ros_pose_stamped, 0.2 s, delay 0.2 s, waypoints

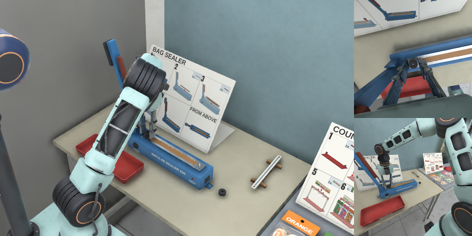R 506 172 98, -2 -1 -100, 0 -100 1, 34. Base. Camera -425 -657 1143, 63 47 -62, 61 -80 1
pose: {position: {x: 0.5060, y: 0.1724, z: 0.0976}, orientation: {x: 1.000, y: 0.001, z: -0.010, w: 0.003}}
gripper: {position: 0.0342}
base: {forward: 0.0000, left: 0.0000, turn_left: 0.000}

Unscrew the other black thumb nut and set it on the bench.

pose: {position: {x: 0.5097, y: 0.1723, z: 0.0990}, orientation: {x: 0.991, y: -0.134, z: -0.001, w: 0.000}}
base: {forward: -0.0001, left: -0.0001, turn_left: 0.000}
